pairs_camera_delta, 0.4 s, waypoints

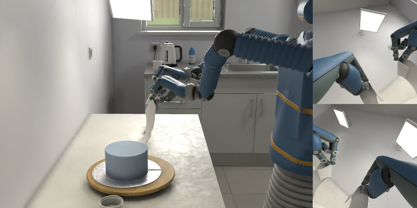R -12 -95 2222, -72 69 -11, -59 -68 -44, 0, tips 26 58 199, 31 82 200, 11 72 101, -19 69 90. L -18 -32 1994, -70 53 48, 58 82 -5, 0, tips 26 -55 199, 31 -79 199, 11 -72 101, -18 -69 91. Camera 765, 0 -96 -27

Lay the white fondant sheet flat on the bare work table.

R: position x=+104 y=+129 z=-3 rotation rx=+2.1 ry=+1.0 rz=-4.9 thumb thumb_x=+1 thumb_y=+14 thumb_z=-4 index index_x=+2 index_y=-12 index_z=-4 middle middle_x=+0 middle_y=+0 middle_z=+0 ring ring_x=+0 ring_y=+0 ring_z=+0 | L: position x=+106 y=+110 z=+65 rotation rx=-2.1 ry=+1.4 rz=-4.4 thumb thumb_x=+1 thumb_y=-16 thumb_z=-4 index index_x=+2 index_y=+10 index_z=-4 middle middle_x=+0 middle_y=+0 middle_z=+0 ring ring_x=+0 ring_y=+0 ring_z=+0
